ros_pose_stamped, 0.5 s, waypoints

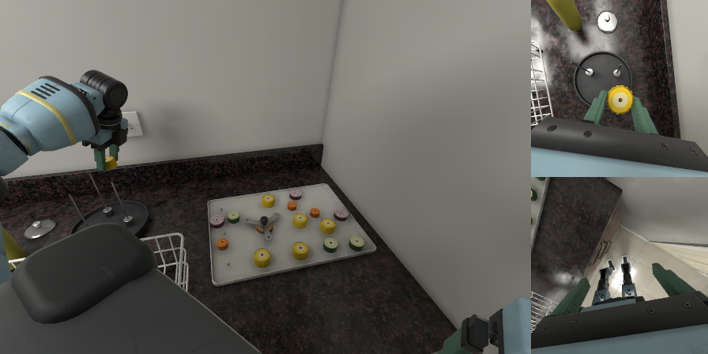R 269 -111 250, 11 0 -99, 0 -100 0, 110. L 297 745 218, -16 31 -94, 88 47 1, 42. Base. Head 35 34. Camera 78 51 554, 68 47 -56, 57 -82 0
right_pose: {position: {x: 0.2688, y: -0.1111, z: 0.2500}, orientation: {x: -0.998, y: 0.000, z: -0.055, w: 0.001}}
right_gripper: {position: 0.1100}
left_pose: {position: {x: 0.2966, y: 0.7446, z: 0.2179}, orientation: {x: -0.507, y: -0.844, z: -0.094, w: 0.150}}
left_gripper: {position: 0.0424}
base: {forward: 0.0000, left: 0.0000, turn_left: 0.000}
head: {pan: 0.609, tilt: 0.595}

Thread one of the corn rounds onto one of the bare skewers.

right_pose: {position: {x: 0.2687, y: -0.1111, z: 0.2500}, orientation: {x: -0.998, y: 0.000, z: -0.055, w: 0.000}}
left_pose: {position: {x: 0.2720, y: 0.7708, z: 0.2103}, orientation: {x: -0.476, y: -0.860, z: -0.090, w: 0.157}}
left_gripper: {position: 0.0327}
base: {forward: 0.0001, left: -0.0001, turn_left: 0.000}
head: {pan: 0.608, tilt: 0.595}
